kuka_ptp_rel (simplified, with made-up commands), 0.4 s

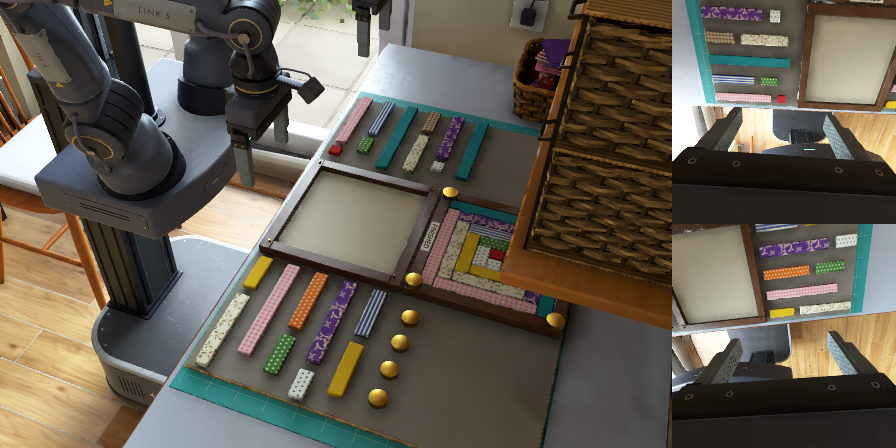R joints -10 4 1 102 -20 79 17, 380 -233 1055, 0 0 -100, -3 -100 0, 99. L joints -22 14 -2 95 -19 79 22, 417 158 1055, 0 0 -100, -4 -100 0, 95. Torso joints 470. Camera 785 -948 1716, -27 66 -70, 93 37 -1

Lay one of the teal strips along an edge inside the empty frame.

R: PTP_REL {A1 1.21, A2 1.48, A3 -2.07, A4 4.29, A5 -0.55, A6 -6.51, A7 14.63}
R: GRIP(40.5)
L: PTP_REL {A1 3.87, A2 1.32, A3 0.72, A4 4.06, A5 -1.03, A6 -5.96, A7 -16.00}
L: GRIP(40.4)
